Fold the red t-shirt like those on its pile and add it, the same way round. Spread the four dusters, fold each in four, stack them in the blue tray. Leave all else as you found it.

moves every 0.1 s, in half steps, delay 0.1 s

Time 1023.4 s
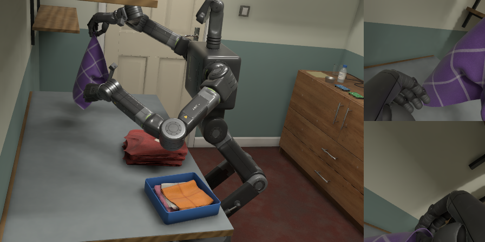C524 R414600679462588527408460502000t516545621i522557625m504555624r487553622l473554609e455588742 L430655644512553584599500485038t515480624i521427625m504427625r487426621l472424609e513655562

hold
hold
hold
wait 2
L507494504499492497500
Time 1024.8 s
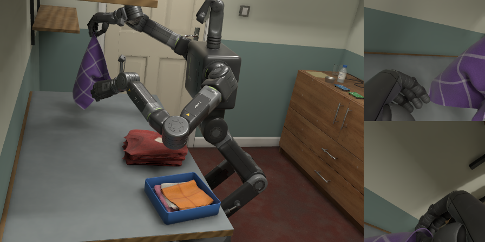C524 R414600679462588527408460502000t516545621i522557625m504555624r487553622l473554609e455588742 L436652647493555583597484519040t515480624i521426625m504426625r487425621l472424609e515651559

L524486519499466483500t500501500i500499500m500499500r500499500
L521486519500464484500
L519488523501464487500
L518490525503466488500
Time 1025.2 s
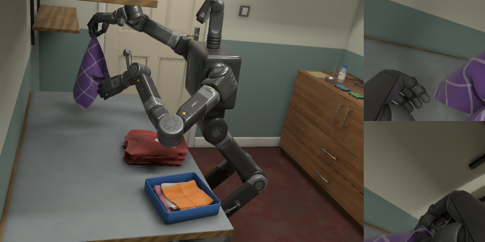C524 R414600679462588527408460502000t516545621i522557625m504555624r487553622l473554609e455588742 L440649651477557579585473545041t515481624i521425625m504425625r487425621l472423609e509651564

L514490527504468489500t500501500l500499500e456496539
L511490528503470490500
L510490527503472490500i500499500m500499500r500499500
L508490526501474491500
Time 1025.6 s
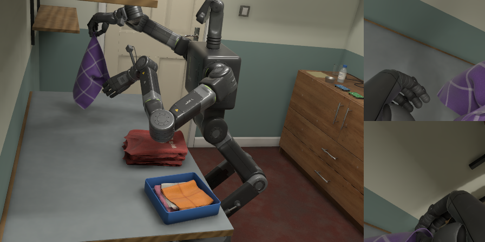C524 R414600679462588527408460502000t516545621i522557625m504555624r487553622l473554609e455589742 L442648656464557574571465561042t515482624i521425625m504425625r487424621l472422609e500651572

L508492521501478491500
L506496513
L504498505501496498500
hold
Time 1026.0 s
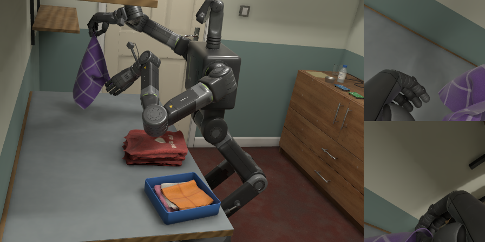C524 R414600679462588526408460502000t516545621i522557625m504555624r487553622l473554609e455588742 L442647659459559570563462568043t515482624i522424625m504424625r487424621l472422609e496650578

hold
hold
hold
hold
